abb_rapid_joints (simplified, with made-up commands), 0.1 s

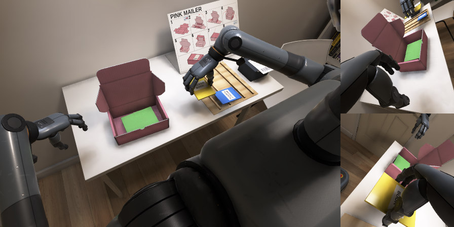R joints 21 55 -24 123 85 -76 -37, 468 -144 924, 1 0 -100, 7 100 0, 78, tips 17 -6 124, 27 88 125, 6 89 125, -16 89 121. L joints -3 51 16 112 91 -84 -49, 477 364 936, 8 -12 -99, -47 87 -15, 65, tips 16 -6 123, 27 -88 125, 6 -88 124, -13 -40 66. Torso joints 661. Base. Camera 42 225 1501, 52 -28 -81, -48 -88 0
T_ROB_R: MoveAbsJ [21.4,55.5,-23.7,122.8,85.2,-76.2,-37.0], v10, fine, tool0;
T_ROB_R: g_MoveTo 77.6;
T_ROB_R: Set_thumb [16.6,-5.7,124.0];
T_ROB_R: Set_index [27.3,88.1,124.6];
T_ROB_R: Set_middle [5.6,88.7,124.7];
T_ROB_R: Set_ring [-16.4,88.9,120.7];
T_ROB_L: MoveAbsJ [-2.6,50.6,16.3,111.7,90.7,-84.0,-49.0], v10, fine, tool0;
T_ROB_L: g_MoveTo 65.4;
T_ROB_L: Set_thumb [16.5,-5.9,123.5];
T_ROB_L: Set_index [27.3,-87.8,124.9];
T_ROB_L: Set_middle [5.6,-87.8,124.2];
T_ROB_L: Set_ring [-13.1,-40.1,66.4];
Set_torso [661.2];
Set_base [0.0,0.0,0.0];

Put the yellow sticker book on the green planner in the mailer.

T_ROB_R: MoveAbsJ [23.0,52.3,-29.0,127.6,79.0,-74.7,-29.0], v300, fine, tool0;
T_ROB_R: g_MoveTo 62.7;
T_ROB_R: Set_thumb [16.8,10.2,126.7];
T_ROB_R: Set_index [26.4,78.4,124.6];
T_ROB_R: Set_middle [5.6,83.7,124.5];
T_ROB_R: Set_ring [-16.4,86.0,120.7];
T_ROB_L: g_MoveTo 65.8;
T_ROB_L: Set_thumb [16.5,-5.7,123.4];
T_ROB_L: Set_index [27.3,-88.0,124.9];
T_ROB_L: Set_middle [5.6,-87.9,124.3];
T_ROB_L: Set_ring [-13.1,-40.1,66.5];
Set_base [0.1,0.0,0.0];
